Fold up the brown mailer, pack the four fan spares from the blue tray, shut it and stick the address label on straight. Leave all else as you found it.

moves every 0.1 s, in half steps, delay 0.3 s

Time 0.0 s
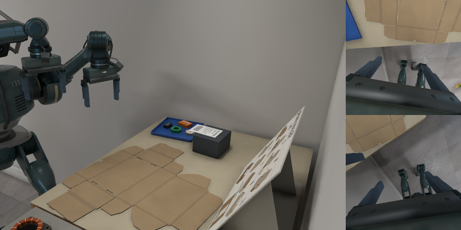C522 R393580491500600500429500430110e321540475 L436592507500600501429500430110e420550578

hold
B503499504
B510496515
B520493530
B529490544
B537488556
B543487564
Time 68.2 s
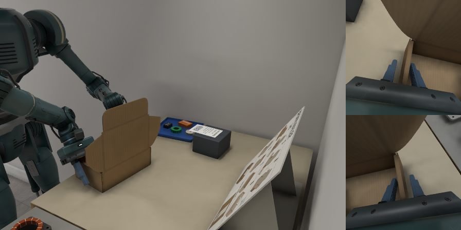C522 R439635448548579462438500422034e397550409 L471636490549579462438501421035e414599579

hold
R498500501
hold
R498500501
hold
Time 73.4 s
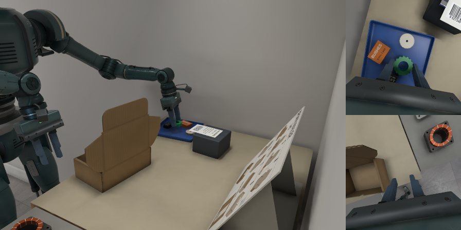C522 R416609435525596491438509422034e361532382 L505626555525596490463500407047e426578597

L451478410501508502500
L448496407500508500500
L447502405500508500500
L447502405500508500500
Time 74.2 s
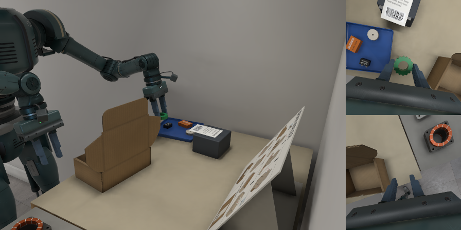C522 R416609435525596491438509422034e361532382 L487612524524596489455501411047e429581586

L447500405500508500500
L447502405500508500500
L447502405500508500500
L445500405498508501500
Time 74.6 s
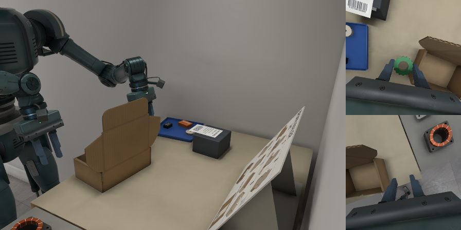C522 R416609435525596491438509422034e361532382 L476612503522597487449500414047e430584573

L445500405498508501500
L448504407499508498500e492490428
L448510408499508498500
L459532426500508500500
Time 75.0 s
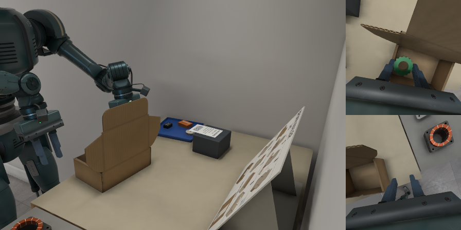C522 R416609435525596491438509422034e361532382 L464612482521597485444500417047e429585557

L473562452
L488586479498502501500
R500500500 L496596495
L501584502
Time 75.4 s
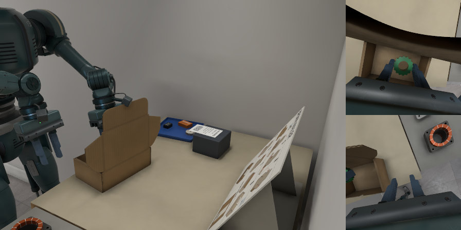C522 R416609435525596491438509422034e361532382 L453616463521597484439500421047e426584542

L501562502
L501536502
L501514502
hold
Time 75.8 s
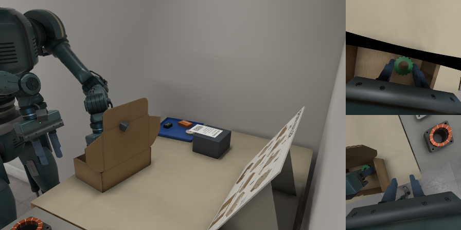C522 R416609435525596491438509422034e361532382 L451634460520597484438500421047e421589541

L500500500
hold
L500500500502500499514
hold
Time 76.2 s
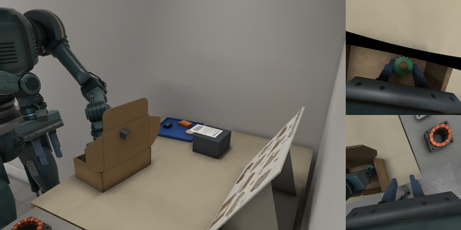C522 R416609435525596491438509422034e361532382 L452639460520596483438500421047e420590541

L500500500500500500500
hold
L500482500
L500448500
L500420500
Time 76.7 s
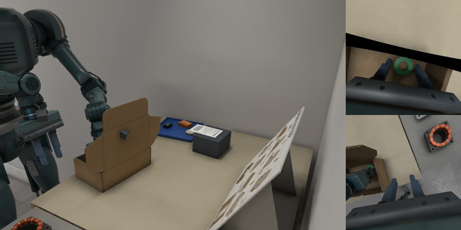C522 R416609435525596491438509422034e361532382 L452639460521597484438500421061e420590541

L500406500
L509408514500498500500e529468502
L526422535500496500500
L546450560500494500500
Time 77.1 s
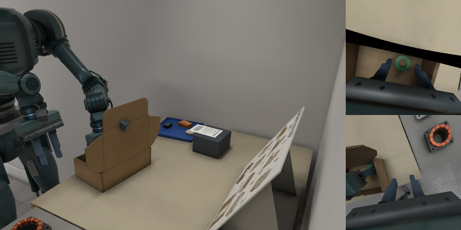C522 R416609435525596491438509422034e361532382 L451629460521596484438500421061e422588541

L558478574501494502500
L565496580501494502500
L567500582500492500500
L565500580500492500500
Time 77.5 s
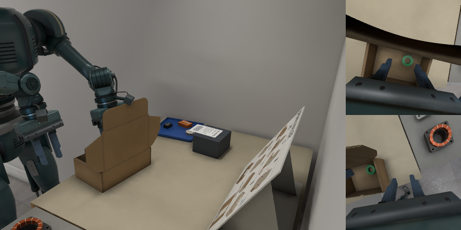C522 R416609435525596491438509422034e361532382 L457613468521596484440500420061e428583545

L566500584500492500500
L563502583500492500500
L565500582502492499500
L565500582502494499500
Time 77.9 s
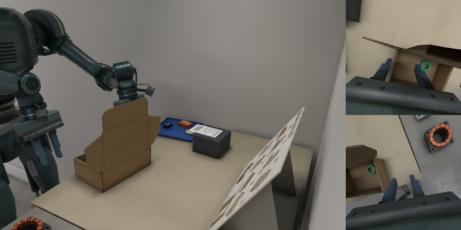C522 R416609435525596491438509422034e361532382 L471612485522597485445500417061e431583559

L565500582500492500500
L564500585500492500500
L565498582499492498500
L565498582499492498500e508478538
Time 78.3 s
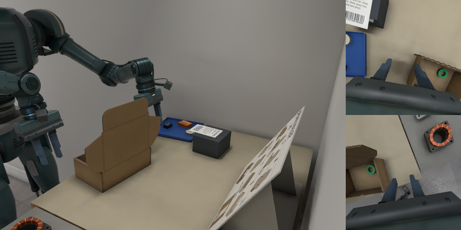C522 R416609435525596491438509422034e361532382 L485612503522597487449500414061e433581570

L563500583500492500500
L563500583500492500500
L565500582500492500500
L565504582502492499500
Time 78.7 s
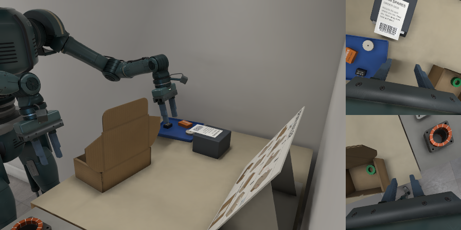C522 R416609435525596491438509422034e361532382 L500612522523596488455500411061e434577579

L561512577502494499500
L549534561499494498500
L528564534
L511564513
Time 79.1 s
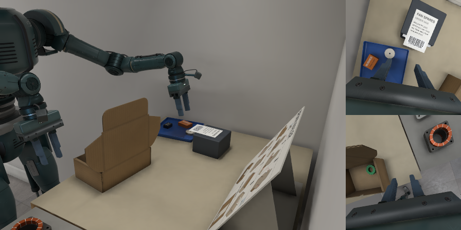C522 R416609435525596491438509422034e361532382 L514612540523597489460500408061e436571582

L503534503502500499500
L500508500
hold
hold
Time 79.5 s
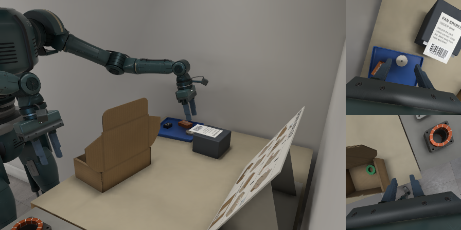C522 R416609435525596491438509422034e361532382 L521623549524596489463499407061e437571580

hold
L500528500
L498554501
L498558501
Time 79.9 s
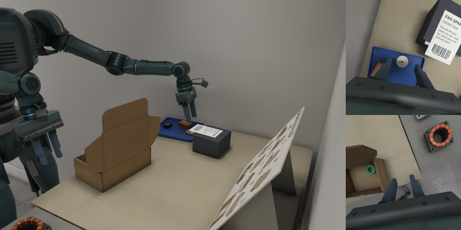C522 R416609435525596491438509422034e361532382 L521624549524596490463500407061e437571580

L500546500
L500538500
L500532500
L500520500
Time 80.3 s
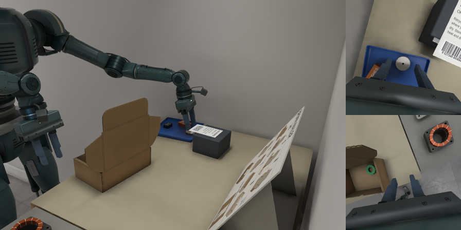C522 R416609435525596491438509422034e361532382 L521634549524597490462500407061e436573577

hold
hold
hold
L500500500500500500460
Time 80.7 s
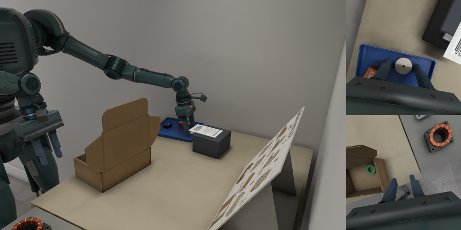C522 R416609435525596491438509422034e361532382 L521639549524597490462500407061e436575575

L500500500500500500460
L500500500500500500460
L500500500500500500460
L500500500500500500460
L500500500500500500490
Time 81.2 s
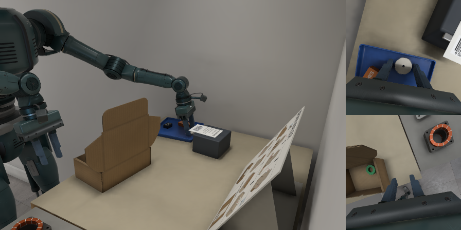C522 R416609435525596491438509422034e361532382 L521639549524596490462500407050e436575575

L500482500500500500490
L500450500500500500490
L500420500
L497404499
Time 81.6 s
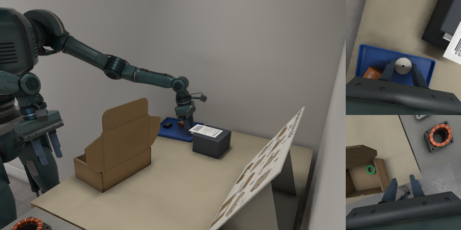C522 R416609435525596491438509422034e361532382 L521639549524596490462500407042e436575575

L485406484500504500500e505478530
L464420462500508500500
L446446443501512502500
L433474431499514503500
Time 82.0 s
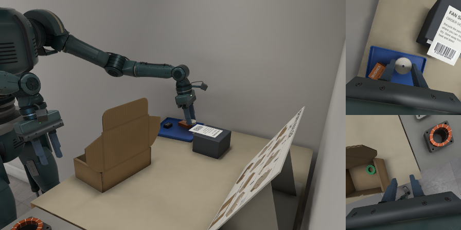C522 R416609435525596491438509422034e361532382 L521624549525596490463500407042e436572580

L429490424499516503500
L428496422500518500500
L427498421500518500500
L425500421501516502500
